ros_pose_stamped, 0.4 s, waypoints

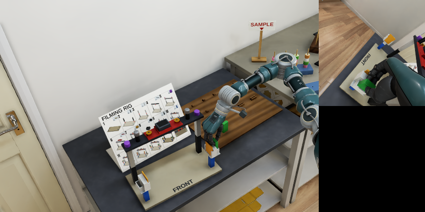R 428 -329 941, -2 -3 -100, 89 45 -3, 10, tips 14 32 124, 23 58 125, 5 56 125, -10 43 56, -22 42 51. Base. Camera 713 740 2085, -4 -77 -64, -98 15 -11
pose: {position: {x: 0.4284, y: -0.3291, z: 0.9414}, orientation: {x: 0.522, y: 0.852, z: -0.019, w: 0.001}}
gripper: {position: 0.0101}
thumb: {thumb_x: 0.0145, thumb_y: 0.0320, thumb_z: 0.1244}
index: {index_x: 0.0235, index_y: 0.0585, index_z: 0.1249}
middle: {middle_x: 0.0046, middle_y: 0.0559, middle_z: 0.1246}
ring: {ring_x: -0.0099, ring_y: 0.0432, ring_z: 0.0558}
little: {little_x: -0.0220, little_y: 0.0415, little_z: 0.0507}
base: {forward: 0.0000, left: 0.0000, turn_left: 0.000}

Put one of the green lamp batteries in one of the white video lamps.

pose: {position: {x: 0.4287, y: -0.3291, z: 0.9361}, orientation: {x: 0.523, y: 0.852, z: -0.019, w: 0.001}}
gripper: {position: 0.0000}
thumb: {thumb_x: 0.0132, thumb_y: 0.0483, thumb_z: 0.1193}
index: {index_x: 0.0228, index_y: 0.0538, index_z: 0.1233}
middle: {middle_x: 0.0049, middle_y: 0.0452, middle_z: 0.1189}
ring: {ring_x: -0.0100, ring_y: 0.0434, ring_z: 0.0557}
little: {little_x: -0.0214, little_y: 0.0415, little_z: 0.0514}
